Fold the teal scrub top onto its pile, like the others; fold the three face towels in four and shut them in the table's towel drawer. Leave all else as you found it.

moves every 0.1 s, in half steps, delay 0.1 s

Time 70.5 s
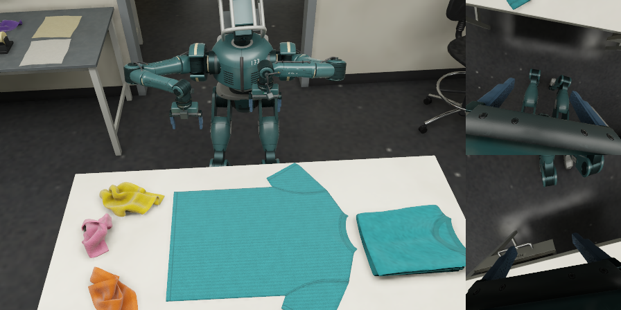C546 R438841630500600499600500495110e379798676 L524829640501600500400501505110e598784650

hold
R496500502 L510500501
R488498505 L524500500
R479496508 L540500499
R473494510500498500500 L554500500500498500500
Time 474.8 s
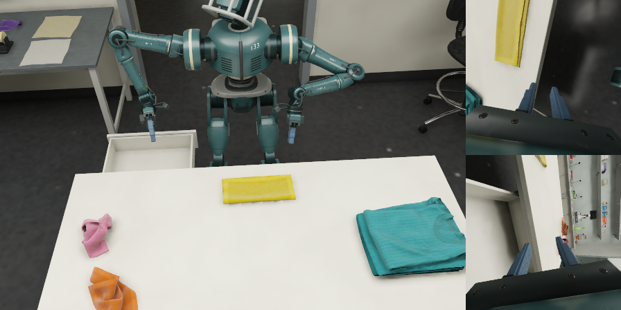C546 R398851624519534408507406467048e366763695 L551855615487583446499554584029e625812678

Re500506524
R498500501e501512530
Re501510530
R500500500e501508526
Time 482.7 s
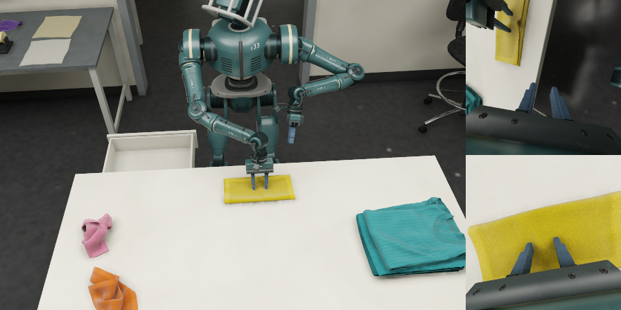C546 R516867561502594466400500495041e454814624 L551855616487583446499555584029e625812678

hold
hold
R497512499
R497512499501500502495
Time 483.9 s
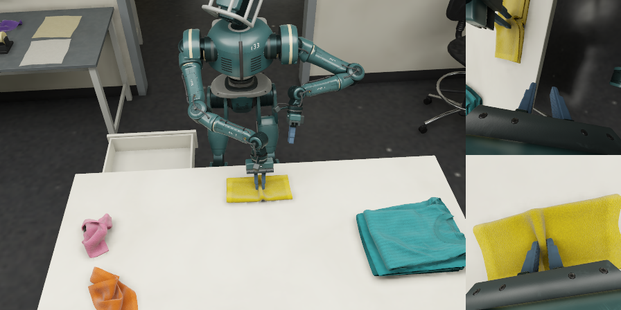C546 R516867561502594466400500495016e453814624 L551855616487583446499555584029e625812678

hold
R496510501
R496512501
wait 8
R497500499
R496496501
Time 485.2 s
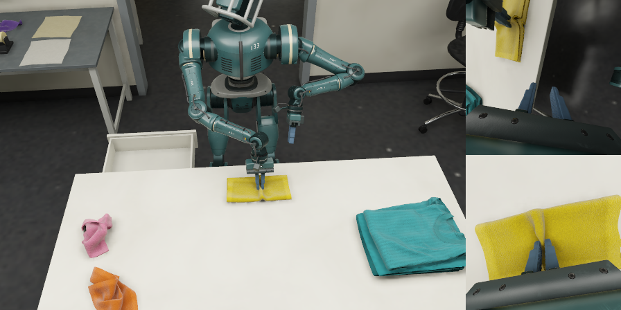C546 R516867561502594465400500495008e454814624 L551855616487583446499555584029e625812678

R498490501502502499500
R498480501
R500472500
R500468500
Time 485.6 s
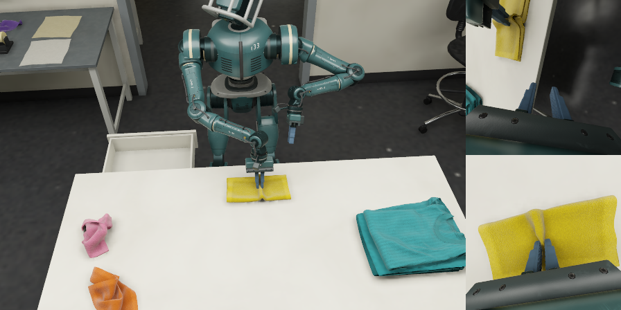C546 R516865561502594466400500495008e453813623 L551855616487583446499554584029e625812678

R500462500
R500458500
R500454500
R501452502
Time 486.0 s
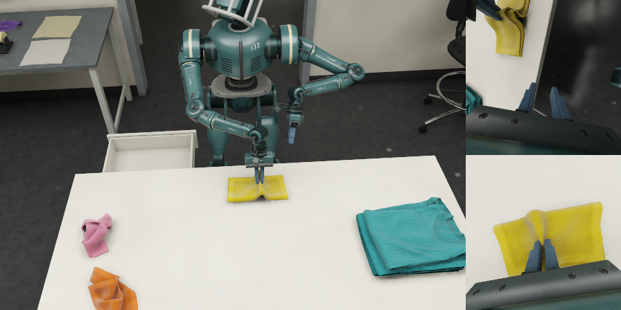C546 R515857561502594466400500495008e452810622 L551855615487583446499555584029e625812678

R499450503
R497450502
R492452506502502499500
R488452508
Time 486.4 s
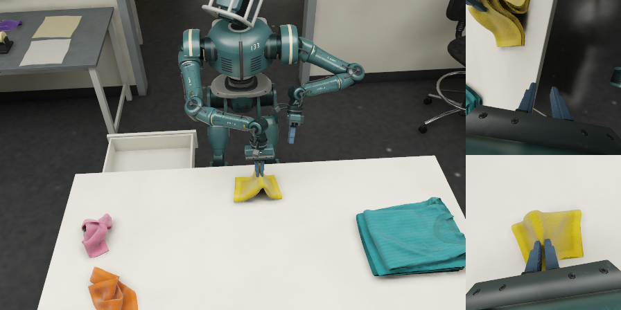C546 R515847562502594466400500495008e451806620 L551855616487583446499555584029e625812678

R486454507
R486454507
R485454510
R485454510
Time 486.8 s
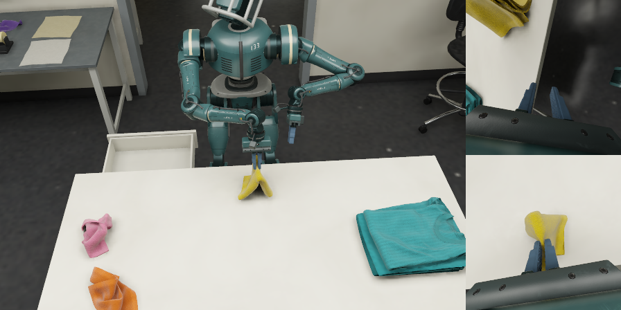C546 R512837563502594467400501496008e448803619 L551855616487583446499554584029e625812678

R485454510
R482456510
R471470515
R462484519
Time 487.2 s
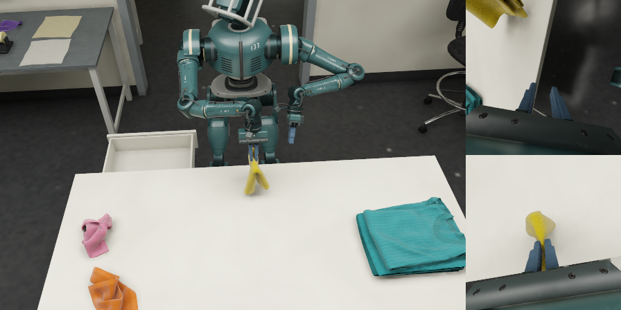C546 R509827566502594467400501496008e444799617 L551855616487583446499554584029e625812678

R456494520
R454494521
R454494521e449496503
R454492521e446484503
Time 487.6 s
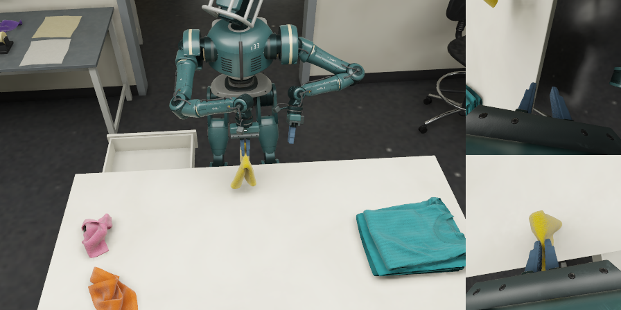C546 R500825570502594466400501496008e435801618 L551855615487583446499554584029e625812678

R456492520e445478504
R456494520e444476507
R457494519e452484508
R462492519e453482510
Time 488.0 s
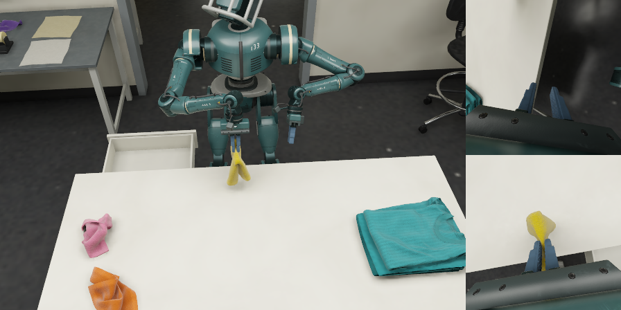C546 R491823574502594466400500496008e424797619 L551855615487583446499554584029e625812678

R465494516e458480509
R469494514e465484509
R475496512
R478496510
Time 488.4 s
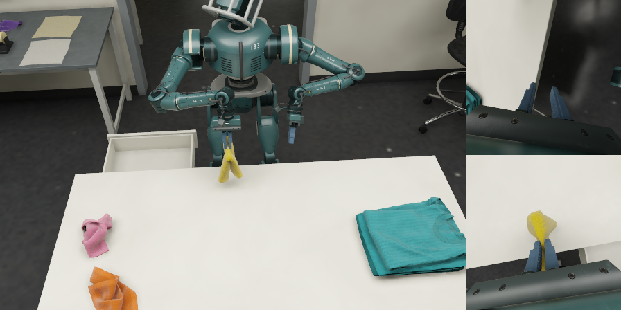C546 R483822578502594467400500496008e415794621 L551855616487583446499554584029e625812678

R480498509
R483496507
hold
R498500501
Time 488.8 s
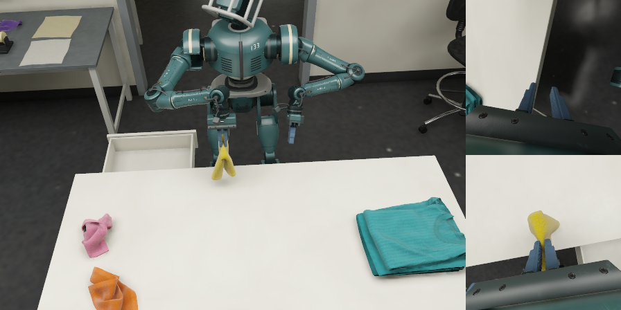C546 R479821580502594467400500496008e411794623 L551855615487583446499554584029e625812678

R500500500
hold
hold
hold
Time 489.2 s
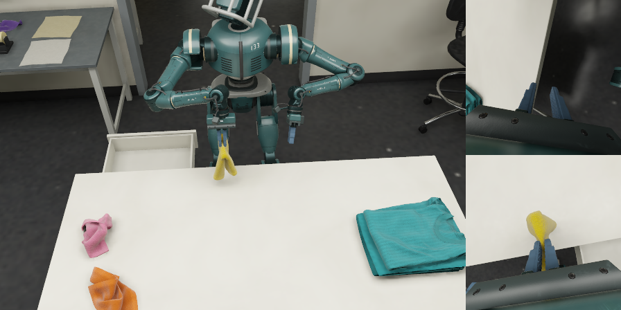C546 R479821580502594467400500496008e410794623 L551855616487583446499554584029e625812678

hold
hold
hold
hold
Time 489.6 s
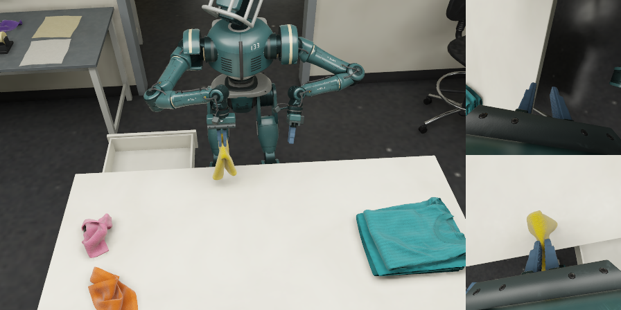C546 R479821580502594467400500496008e410794623 L551855616487583446499554584029e625812678

hold
hold
hold
hold
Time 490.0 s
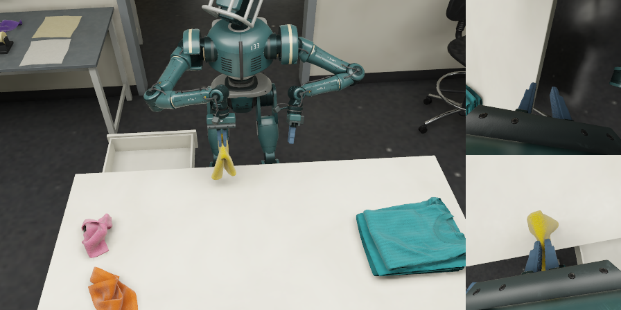C546 R479821580502594467400500496008e410794623 L551855616487583446499554584029e625812678

hold
hold
hold
hold
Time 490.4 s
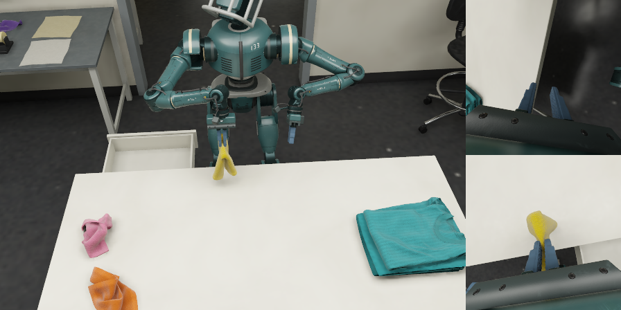C546 R479821580502594467400500496008e410794623 L551855616487583446499554584029e625812678

hold
hold
hold
hold
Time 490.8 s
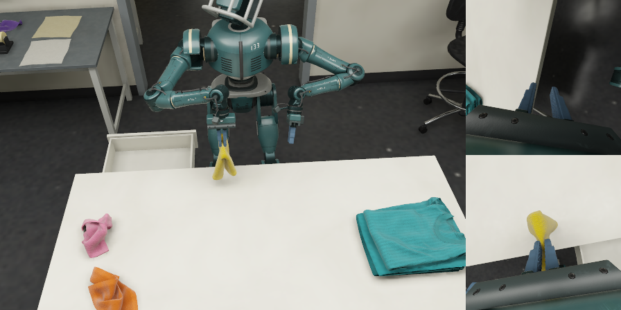C546 R479821580502594467400500496008e410794623 L551855615487583446499554584029e625812678

hold
hold
hold
hold
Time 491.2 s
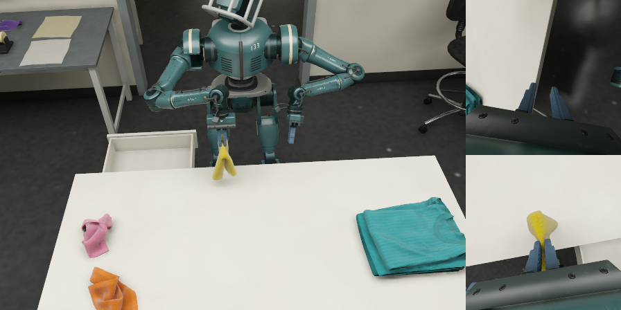C546 R479821580502594467400500496008e410794623 L551855616487583446499554584029e625812678

hold
hold
hold
hold
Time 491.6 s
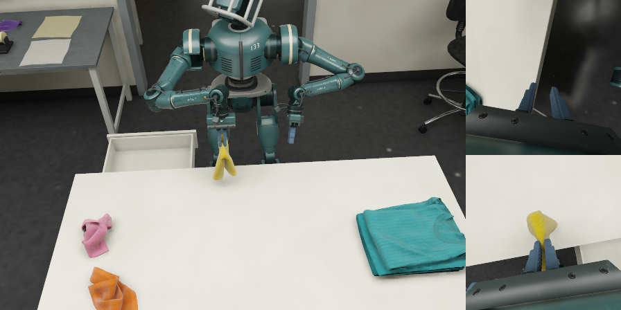C546 R479821580502594467400500496008e410794623 L551855616487583446499554584029e625812678

hold
R493500504
R487502509
R482502512
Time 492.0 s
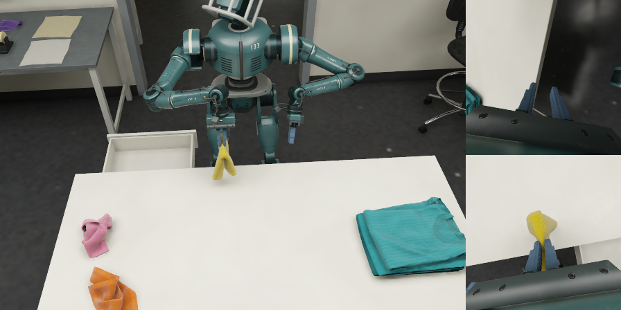C546 R478821580502594467400500496008e410794623 L551855615487583446499554584029e625812678

R483504514
R478504515
R476504519
R470504520500502500500
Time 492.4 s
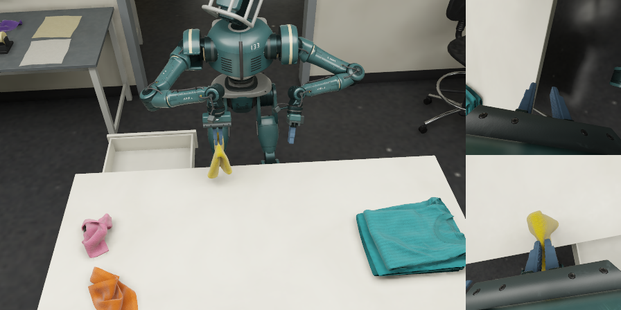C546 R474822583502594467400500496008e406794625 L551855615487583446499554584029e625812678

R470504523
R466504525
R463506528
R459506528
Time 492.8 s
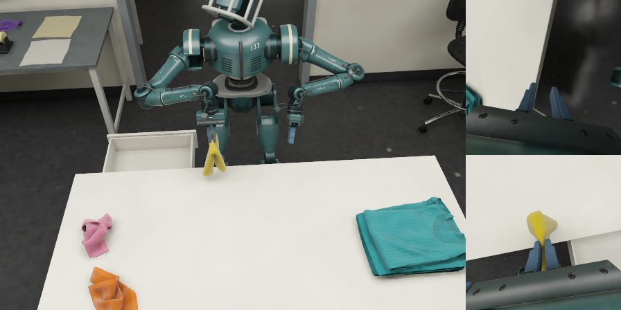C546 R467823588502594466400500496008e399795629 L551855615487583446499554584029e625812678

R457506529
R456506532
R456506532500502500500
R456506532
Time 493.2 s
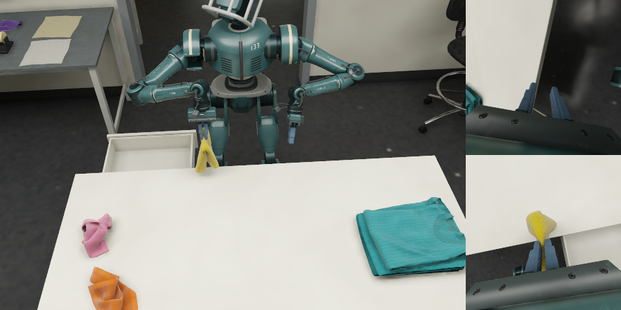C546 R458824595501594466400500497008e390796636 L551855615487583446499554584029e625812678

R456506532
R456508532
R455506530
R455506530
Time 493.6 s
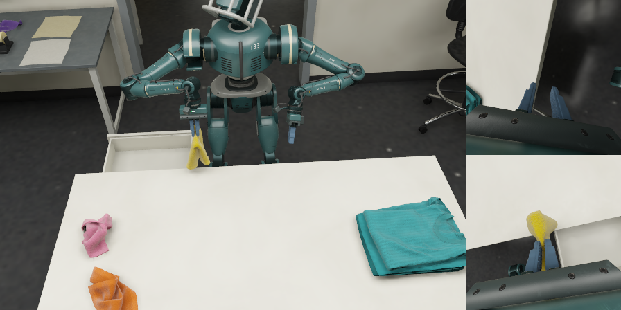C546 R449826601501594466400500497008e382795646 L551855615487583446499554584029e625812678

R458508531500502500500
R460516530
R462524526
R462530523
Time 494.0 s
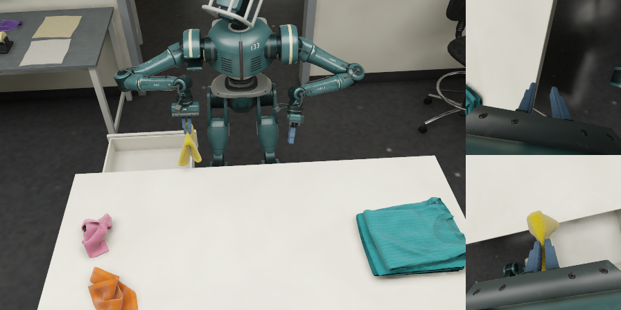C546 R440829607501594466400500498008e374793657 L551855616487583446499554584029e625812678

R462532523
R462534523
R464534525
R464534525
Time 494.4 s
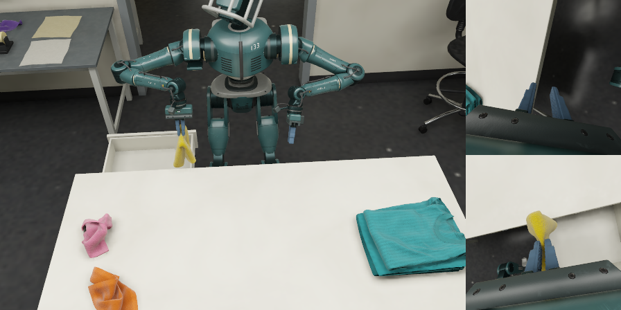C546 R432836612501594466400500498008e368791669 L551855616487583446499554584029e625812678

R465532524
R464532522
R466534521
R475540517
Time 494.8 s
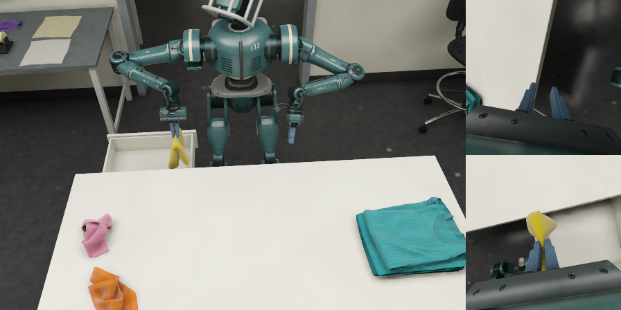C546 R424843617501594466400500498008e365786681 L551855615487583446499554584029e625812678

R488546508
R497552502
R500554500
R499550498498500501500
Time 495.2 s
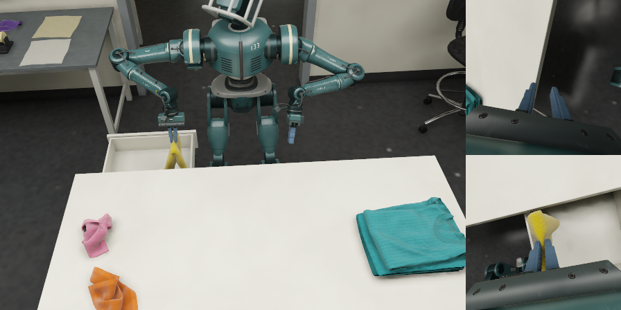C546 R422853618501594466400500498008e365785684 L551855615487583446499554584029e625812678

R499548498
R500544500
R500540500
R500536500
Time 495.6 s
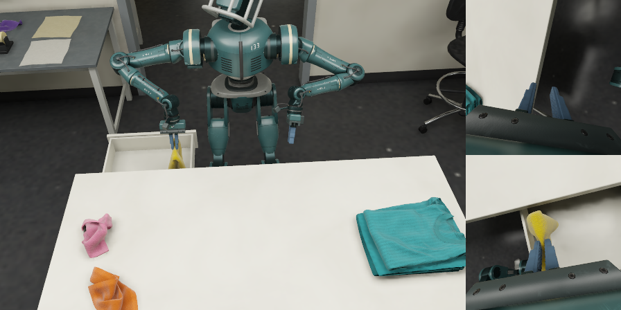C546 R422863618501594465400500498008e365789682 L551855615487583446499554584029e625812678

R500532500
R499528498
R500524500
R500522500
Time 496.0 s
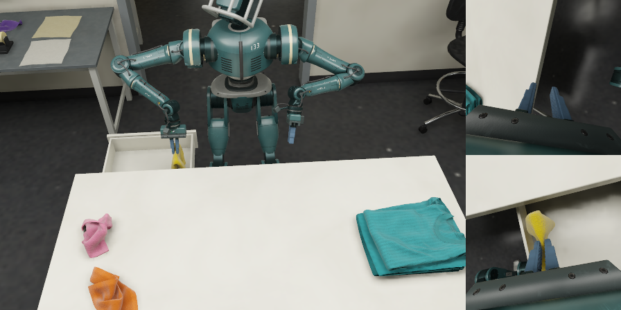C546 R422869618501594465400500498008e366792681 L551855616487583446499554584029e625812678

R500516500
R500510500
hold
R500500500
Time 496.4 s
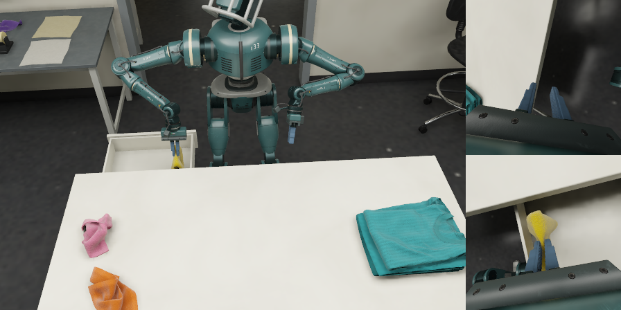C546 R422873618501594465400500498008e366793680 L551855615487583446499554584029e625812678

hold
hold
hold
hold
